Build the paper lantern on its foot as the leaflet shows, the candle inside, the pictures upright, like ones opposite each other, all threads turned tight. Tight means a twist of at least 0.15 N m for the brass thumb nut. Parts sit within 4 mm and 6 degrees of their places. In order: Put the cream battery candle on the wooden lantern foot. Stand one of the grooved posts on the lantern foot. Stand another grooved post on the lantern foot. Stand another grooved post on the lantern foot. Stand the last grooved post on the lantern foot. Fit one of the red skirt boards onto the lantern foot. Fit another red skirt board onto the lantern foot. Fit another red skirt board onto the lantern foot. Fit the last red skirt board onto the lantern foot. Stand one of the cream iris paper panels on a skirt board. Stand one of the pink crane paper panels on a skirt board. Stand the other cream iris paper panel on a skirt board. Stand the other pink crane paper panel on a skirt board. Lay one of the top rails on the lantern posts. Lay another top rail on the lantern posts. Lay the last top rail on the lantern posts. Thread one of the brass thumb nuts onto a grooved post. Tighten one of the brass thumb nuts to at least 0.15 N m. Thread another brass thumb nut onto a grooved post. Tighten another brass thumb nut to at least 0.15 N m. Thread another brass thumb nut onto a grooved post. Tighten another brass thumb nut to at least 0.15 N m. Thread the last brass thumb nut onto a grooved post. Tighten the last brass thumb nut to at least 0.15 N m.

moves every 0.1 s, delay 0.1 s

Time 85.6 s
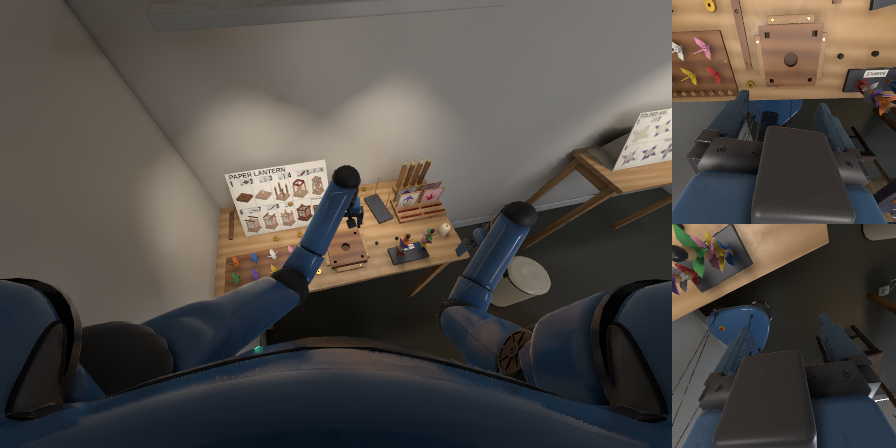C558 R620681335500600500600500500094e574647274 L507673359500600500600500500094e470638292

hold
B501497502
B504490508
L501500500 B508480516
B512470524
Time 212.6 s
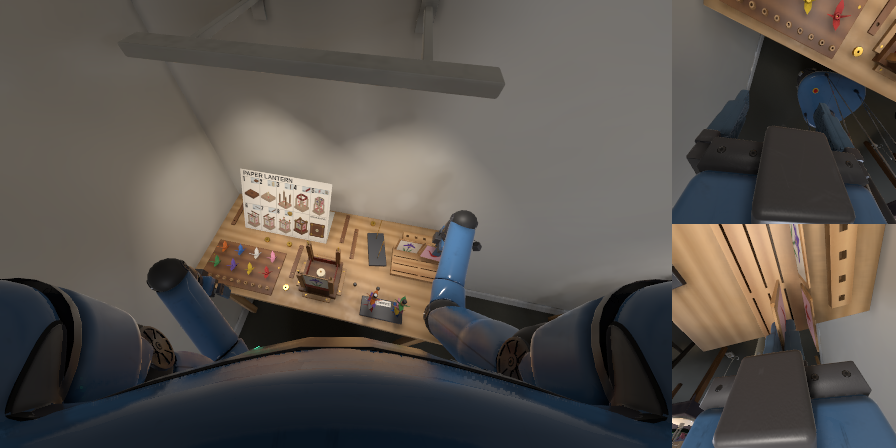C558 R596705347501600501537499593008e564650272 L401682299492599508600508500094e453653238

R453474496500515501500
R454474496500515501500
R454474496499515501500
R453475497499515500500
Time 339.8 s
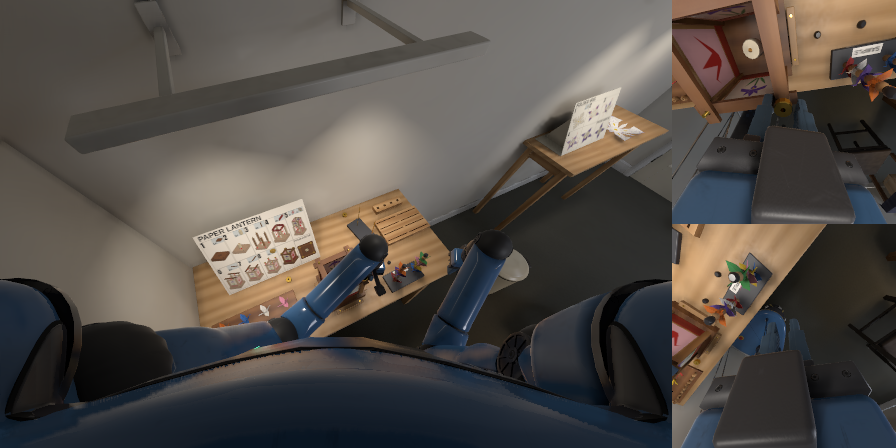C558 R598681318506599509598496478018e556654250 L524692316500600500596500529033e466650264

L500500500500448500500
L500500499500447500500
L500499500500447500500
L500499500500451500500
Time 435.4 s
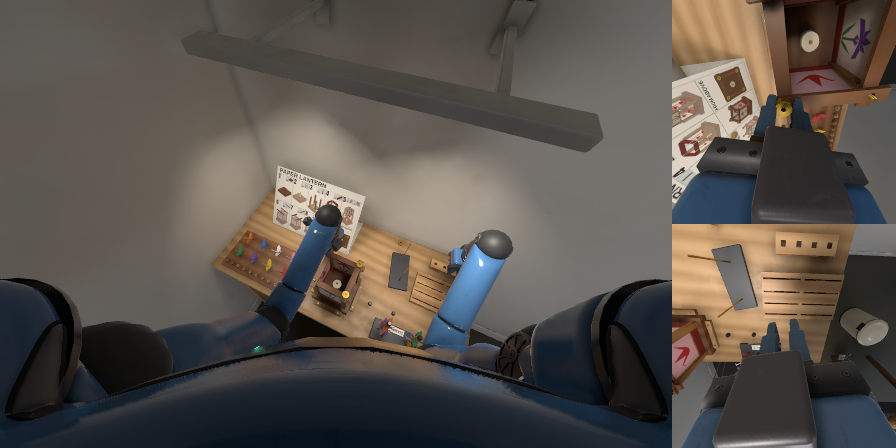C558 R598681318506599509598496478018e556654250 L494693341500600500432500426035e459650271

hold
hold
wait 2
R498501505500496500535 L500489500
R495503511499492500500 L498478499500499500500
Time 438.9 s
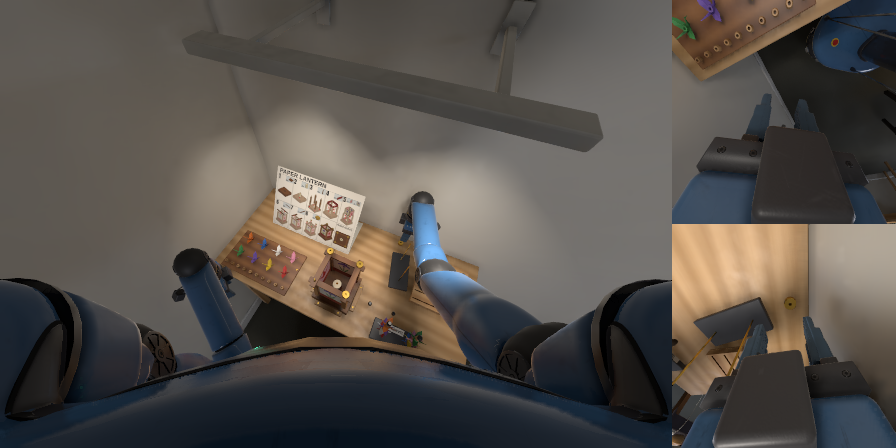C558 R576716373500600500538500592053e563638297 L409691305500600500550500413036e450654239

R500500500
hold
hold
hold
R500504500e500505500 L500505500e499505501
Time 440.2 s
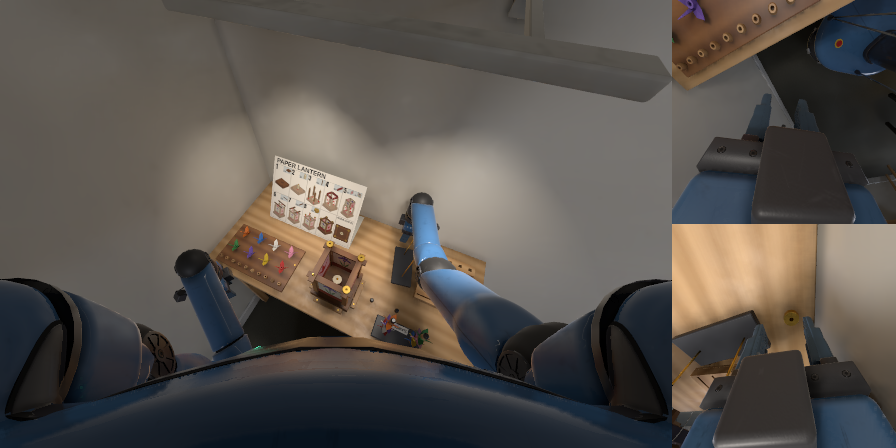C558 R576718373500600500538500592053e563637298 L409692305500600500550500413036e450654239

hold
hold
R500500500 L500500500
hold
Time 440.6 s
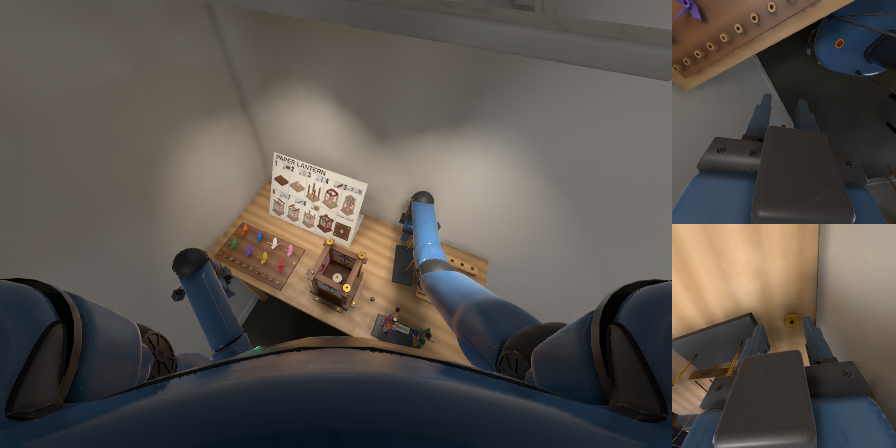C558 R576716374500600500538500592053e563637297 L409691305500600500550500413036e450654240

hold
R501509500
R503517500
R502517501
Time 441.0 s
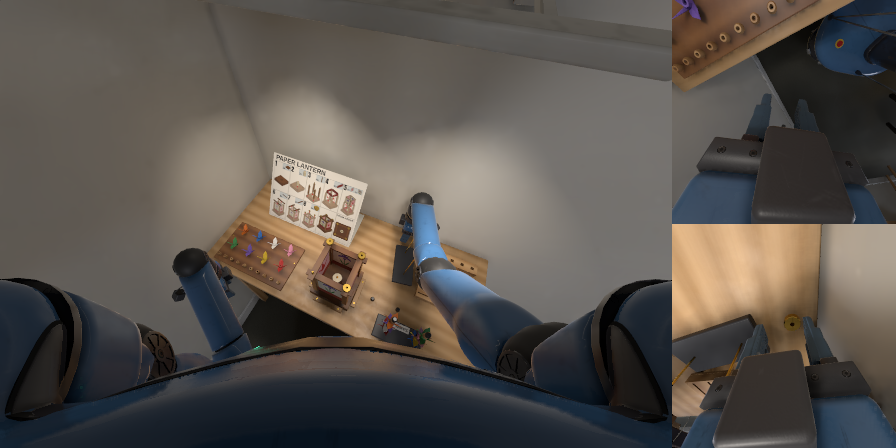C558 R576720374500600500538501592053e563636299 L409691305500600500550500413036e450654240

R501513500
R500507500
R500502500
hold
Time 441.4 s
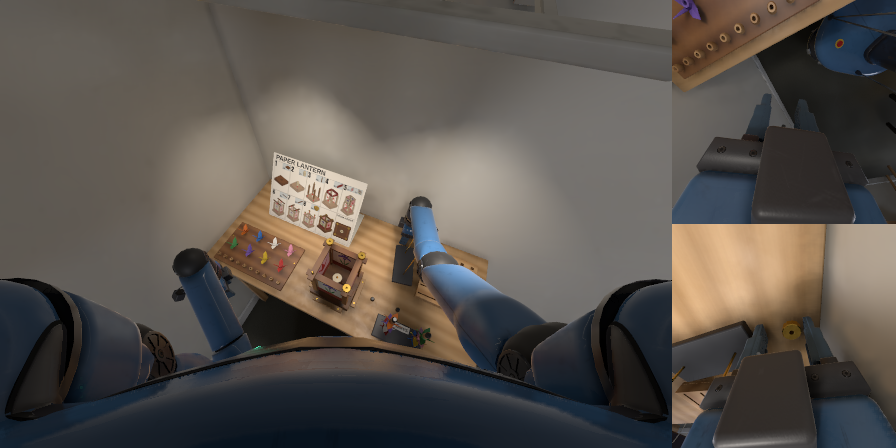C558 R576724374500600500538500592053e563635301 L409691305500600500550500413036e450654239

R500500499500501500460
R500500500500501500460
R500500500500500500460
hold
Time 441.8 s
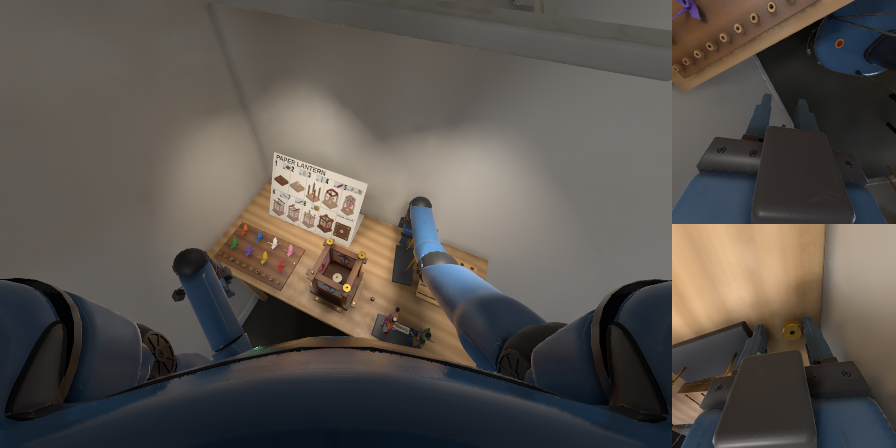C558 R576724374500600500539500592043e563635301 L409691305500600500550500413036e450654239

R500500499500500500460
R500500500500500500471
hold
hold
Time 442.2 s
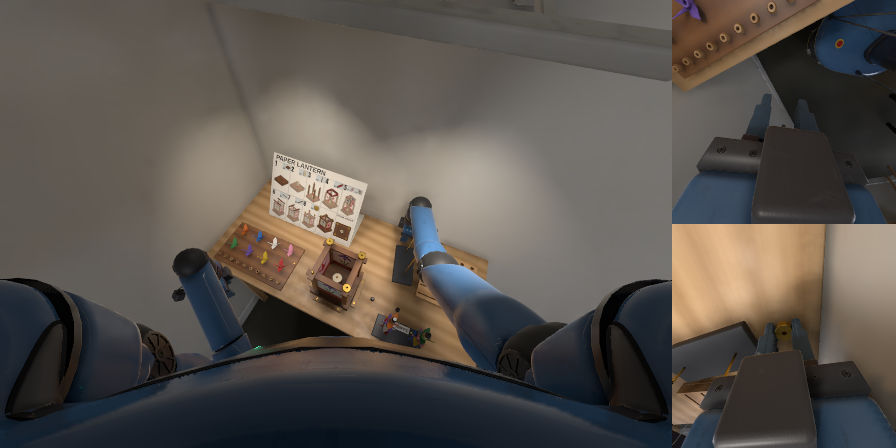C558 R576724374500600499539501592024e564635301 L409691305500600500550500413036e450654240

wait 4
R500497500 L500498500
R500491500e500493498 L500491500e500492501
R500483499e500485498 L500483500e500483501
R500476499e500481498 L500477500e499479501
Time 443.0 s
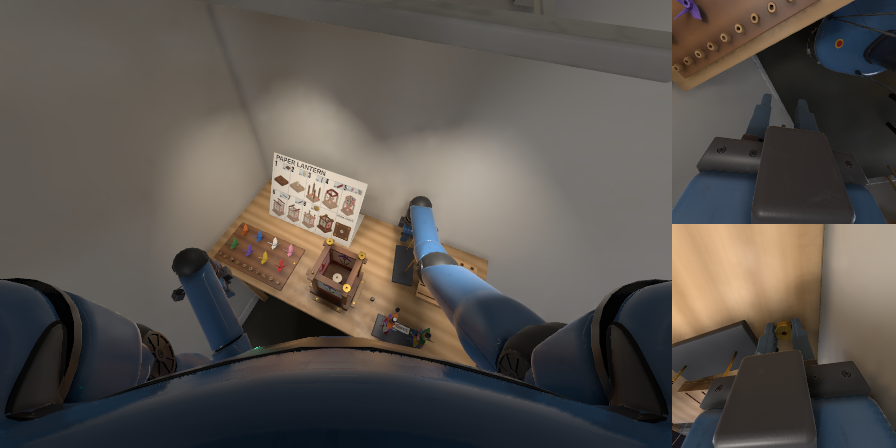C558 R576723374500600500539500592024e563634300 L409690305500600500550500413036e450653239

R500475499e499482497 L500475499e499480502
R500478500e500481499 L500478499e500480501
R500480500e500480500 L500481500e500480500
R500480501e500480500 L500482500e500480500
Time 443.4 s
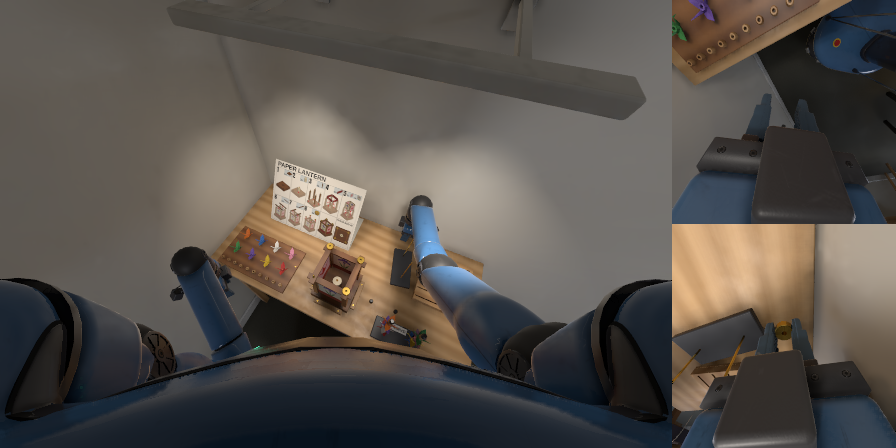C558 R576722374500600500539500592024e563634300 L409689305500600500550500413036e449653240

R500483500e500480501 L500483500e500480500
R500490500e501481503 L500490500e501483499
Re500490502 Le501491499
hold
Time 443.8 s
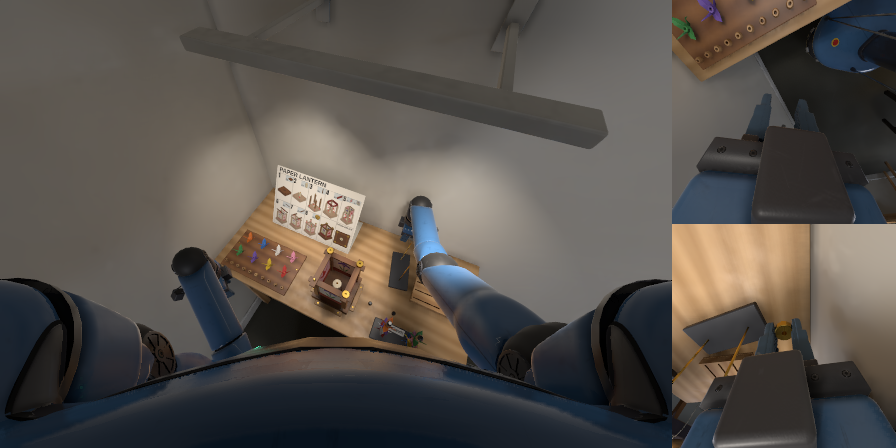C558 R576724374500600500539500592024e563635301 L409691305500600500550500413036e450654240

L500499500
R500499500
hold
R495497498500498500500
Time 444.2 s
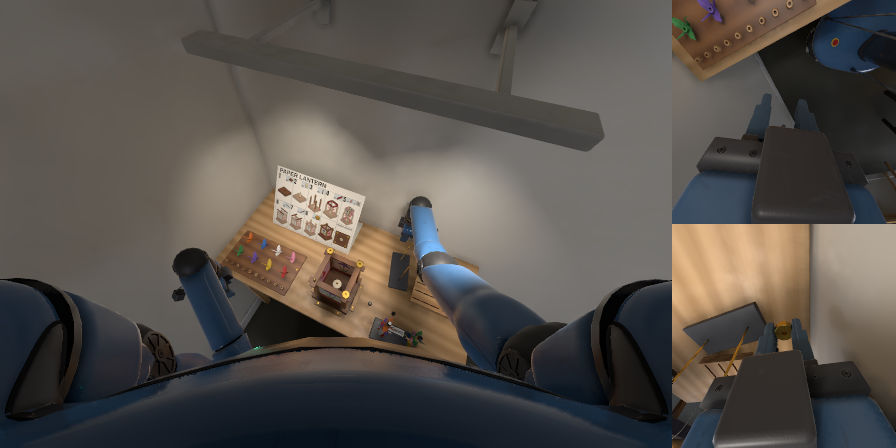C558 R576724374500600500539500592024e563635301 L409691305500600500550500413036e450654239

R486492495500494500500
R474486491500489500500
R463481488500485500500
R457478486500482500500
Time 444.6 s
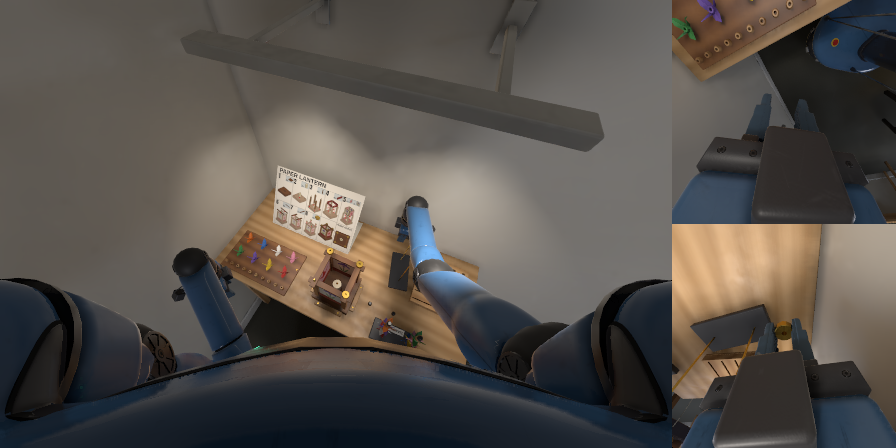C558 R568719371500600500527500596024e558641293 L409691305500600500550500413036e449654239

R455477485500481500500
R456476484500481500500
R457476483500481501500
R457477482499481501500
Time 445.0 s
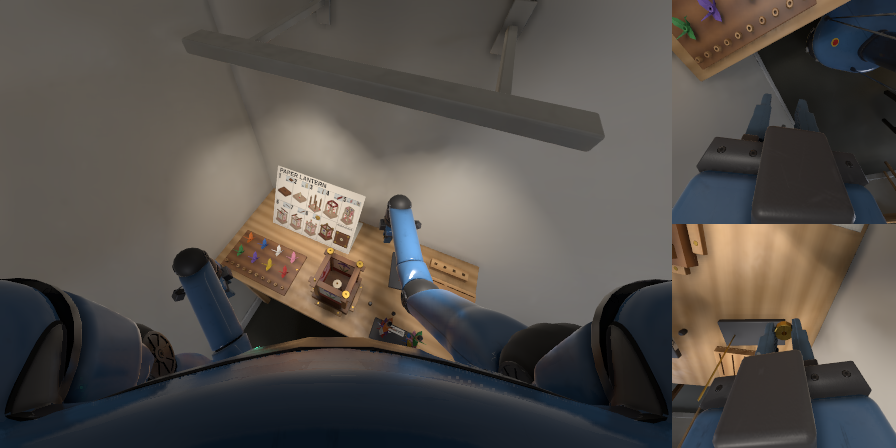C558 R549709364501600501499499600024e551646283 L409691305500600500550500413036e450654240

R457477481499480500500
R458477480499480500500
R459476478499481501500
R460477476500481501500
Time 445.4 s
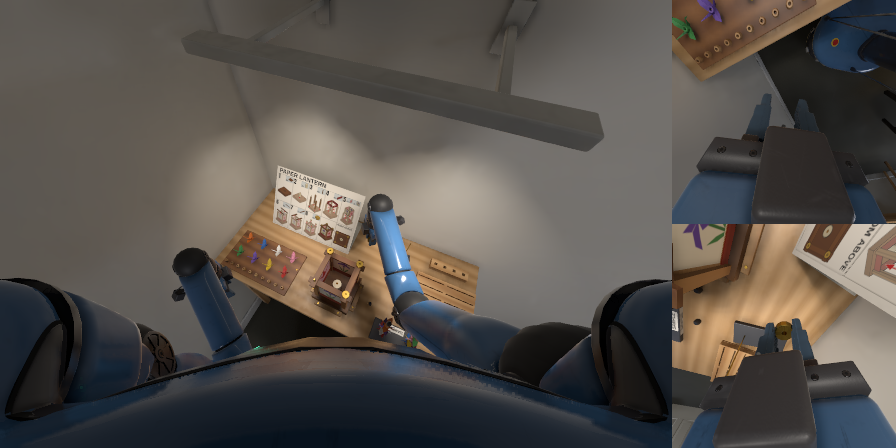C558 R530699356500600500469500595024e546648277 L409691305500600500550500413036e450654240

R461477476500481500500
R461477475499481500500
R462476473499481501500
R464480472500481501500
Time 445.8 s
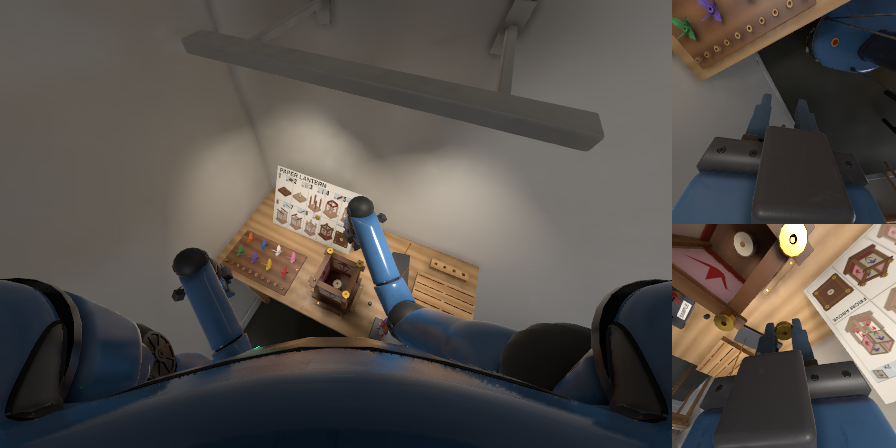C558 R513688345500600500443500582024e542649272 L409691305500600500550500413036e450654240

R465486470501481501500
R466490469502481502500
R467491468503481502500
R467492467503481502500
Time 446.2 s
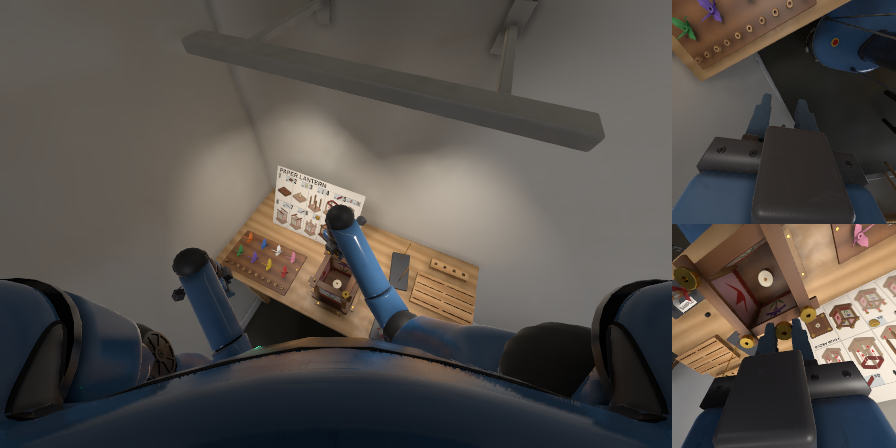C558 R498682331498600503422497563024e540651265 L409691305500600500550500413036e450654240

R468492467503481503500
R471494469502483502500
R475498474501486501500
R482503482499490499500
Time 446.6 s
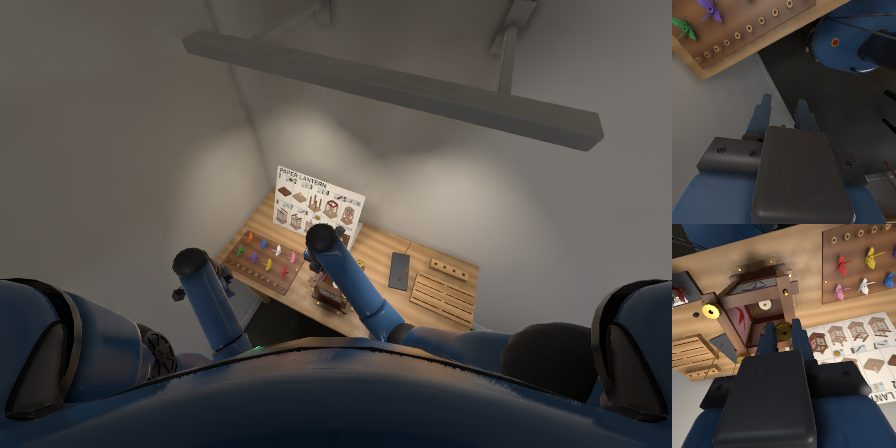C558 R485680317495600506408493539024e539652260 L409691305500600500550500413036e450654240

R491507490497494498500
R497507497
R499506500498500499500
R500504500
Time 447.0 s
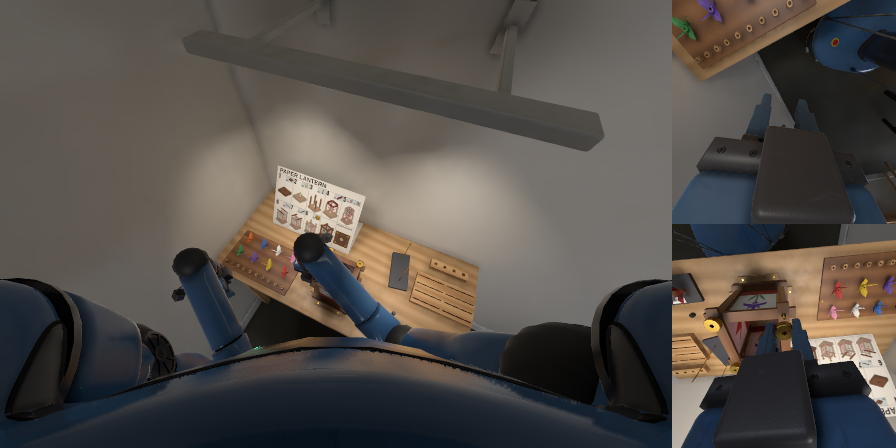C558 R481682313496600503405495532024e538651261 L409691305500600500550500413036e450654240

hold
hold
hold
R500503501500500499500
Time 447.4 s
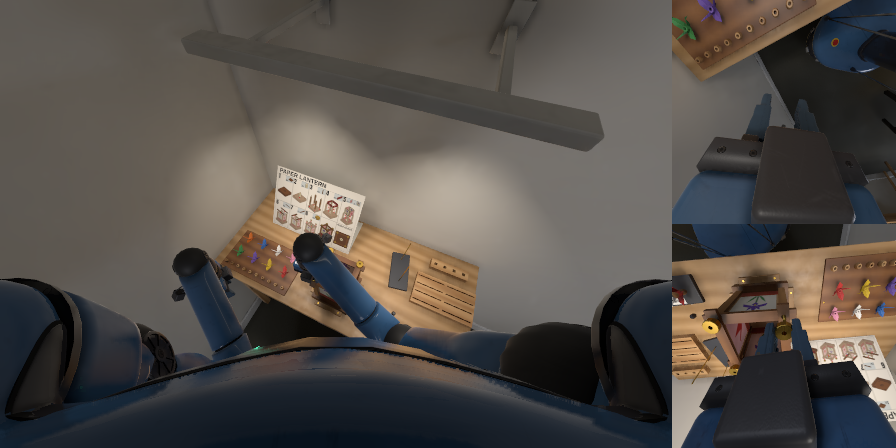C558 R481683313497600502406496533024e538651261 L409691305500600500550500413036e450654240

R500508502499500498500
R500510502498500498500
R500510503
R500509502499500499500
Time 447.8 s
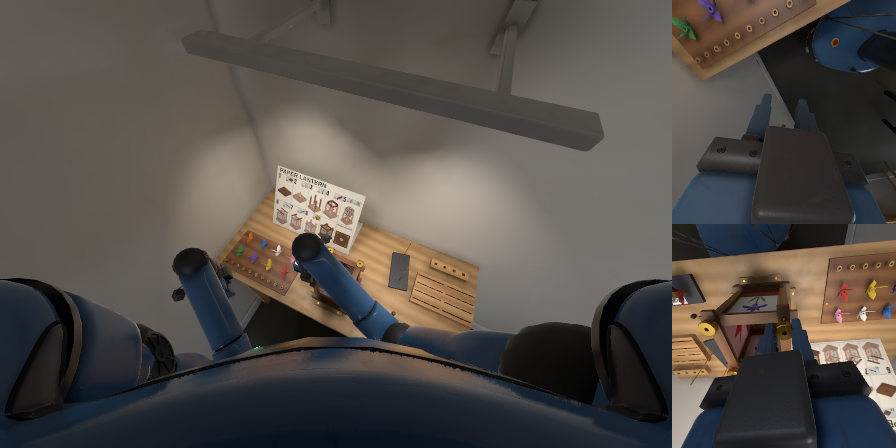C558 R481687314499600500405499533024e537651261 L409691305500600500550500413036e450654240

R501507500
R501505500
R500504500
R500504500
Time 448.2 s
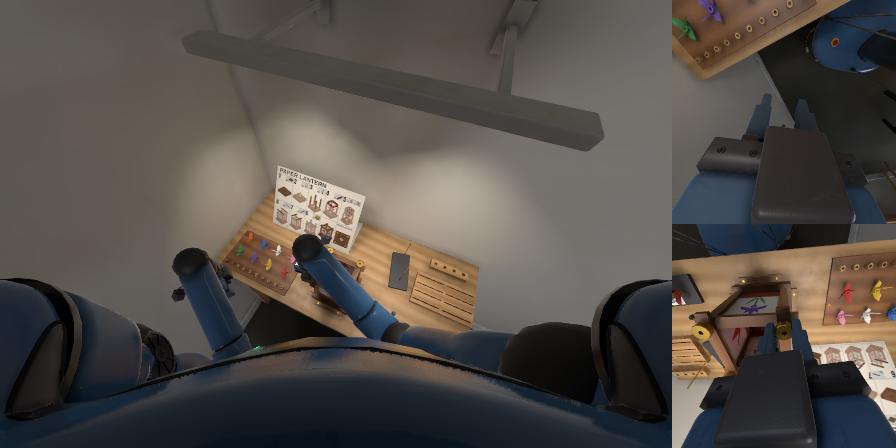C558 R481690315500600500405500533024e537651262 L409691305500600500550500413036e450654240

R500504500
hold
hold
hold
R500501499
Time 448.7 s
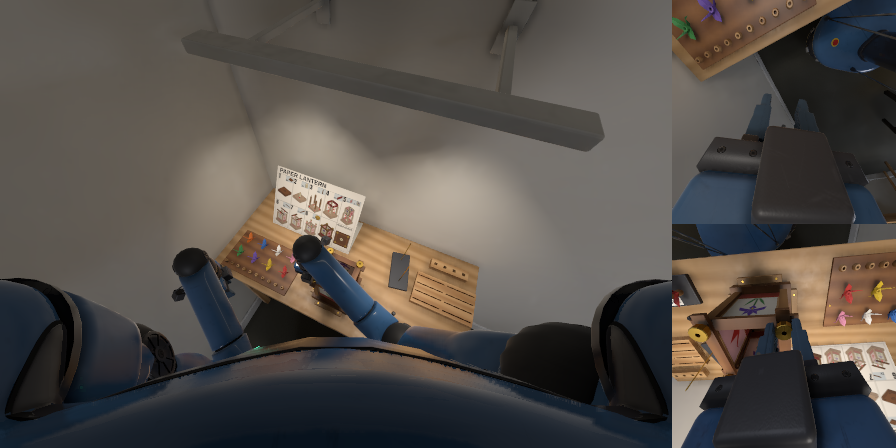C558 R481691315500600500405500533024e537651261 L409691305500600500550500413036e450654240

R500502499500503500500
R500501500500522500500
R500500500500543500500
R500500500500552500500
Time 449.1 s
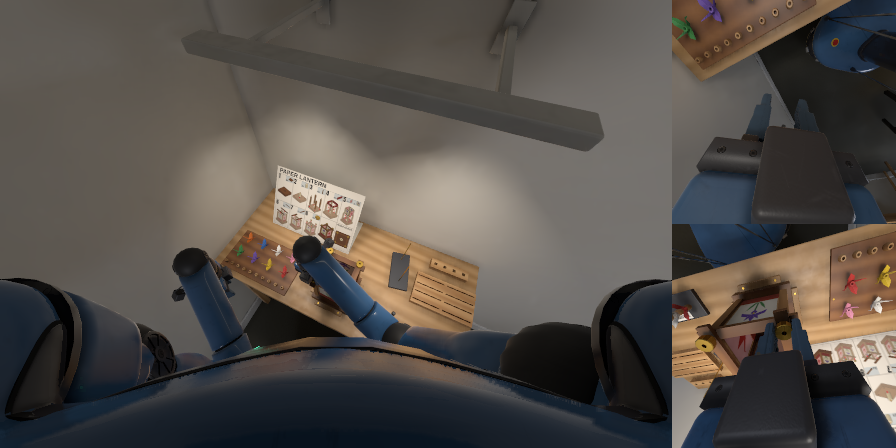C558 R481692315500600500422500562024e537651261 L409691305500600500550500413036e450654240

R500500500500553500500
R500500500501553500500
R500500500501554500500
R500500501500554500500
